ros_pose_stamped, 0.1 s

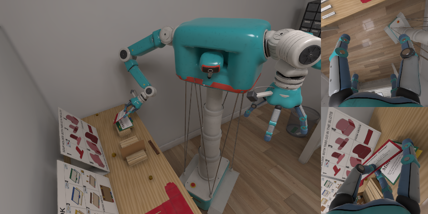R 328 -467 150, 66 -56 -50, -22 49 -84, 0, tips 0 -4 121, 79 0 121, 0 5 122, -79 0 120. L 410 336 472, 0 0 -100, 0 -100 0, 126, tips 0 73 123, 73 0 123, 0 -73 123, -73 0 123. Base. Camera 901 337 851, -61 -53 -59, -59 80 -11
right_pose: {position: {x: 0.3285, y: -0.4674, z: 0.1501}, orientation: {x: -0.269, y: 0.824, z: -0.425, w: 0.261}}
right_gripper: {position: 0.0000}
right_thumb: {thumb_x: 0.0000, thumb_y: -0.0038, thumb_z: 0.1215}
right_index: {index_x: 0.0790, index_y: 0.0000, index_z: 0.1208}
right_middle: {middle_x: 0.0000, middle_y: 0.0048, middle_z: 0.1221}
right_ring: {ring_x: -0.0786, ring_y: 0.0000, ring_z: 0.1198}
left_pose: {position: {x: 0.4096, y: 0.3356, z: 0.4722}, orientation: {x: 1.000, y: 0.000, z: -0.001, w: 0.000}}
left_gripper: {position: 0.1261}
left_thumb: {thumb_x: 0.0000, thumb_y: 0.0727, thumb_z: 0.1231}
left_index: {index_x: 0.0728, index_y: 0.0000, index_z: 0.1231}
left_middle: {middle_x: 0.0000, middle_y: -0.0728, middle_z: 0.1231}
left_ring: {ring_x: -0.0728, ring_y: 0.0000, ring_z: 0.1231}
base: {forward: 0.0000, left: 0.0000, turn_left: 0.000}

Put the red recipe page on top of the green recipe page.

right_pose: {position: {x: 0.3174, y: -0.4775, z: 0.1332}, orientation: {x: -0.340, y: 0.755, z: -0.476, w: 0.295}}
right_thumb: {thumb_x: 0.0000, thumb_y: 0.0195, thumb_z: 0.1014}
right_index: {index_x: 0.0786, index_y: 0.0000, index_z: 0.1209}
right_middle: {middle_x: 0.0000, middle_y: -0.0282, middle_z: 0.0901}
right_ring: {ring_x: -0.0759, ring_y: 0.0000, ring_z: 0.1215}
left_pose: {position: {x: 0.4097, y: 0.3357, z: 0.4721}, orientation: {x: 1.000, y: 0.000, z: -0.001, w: 0.000}}
